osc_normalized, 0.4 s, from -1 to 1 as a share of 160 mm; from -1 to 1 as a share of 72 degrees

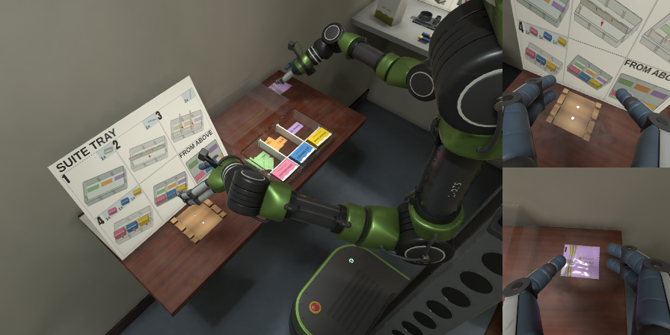R 681 -237 54, 64 1 -77, 12 -99 9, 56, tips 0 -37 145, 12 36 147, -12 36 147. L 508 353 156, 72 26 -64, 34 -94 0, 82, tips 0 50 145, 12 -49 146, -12 -49 147. Base. Camera 56 664 895, 40 -47 -79, -74 -67 2

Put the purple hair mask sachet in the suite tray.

[-0.021, -0.010, -0.062, 0.020, 0.206, -0.061, 0.38, 0.000, 0.033, -0.003, 0.000, -0.025, -0.003, 0.000, -0.025, -0.003, 0.000, 0.000, 0.000, 0.000, 0.000, 0.000, -0.30, 0.000, 0.000, 0.000, 0.000, 0.000, 0.000, 0.000, 0.000, 0.000, 0.000, 0.000, 0.000]
